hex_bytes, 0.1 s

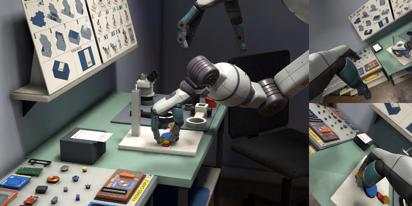R 45 616 1599, -1 100 0, -100 -1 -3, 9, tips 20 37 153, 24 78 156, 8 55 88. L 151 236 1269, 0 100 0, 98 0 -22, 119, tips 22 14 152, 30 -130 154, 6 -130 154. Base. Camera 662, 0 30 96, 100 -1 0

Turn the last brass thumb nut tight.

800800800800800800DDC7F57EF80180C814800800800800800800800800800800000800800800800800800800800800800800800
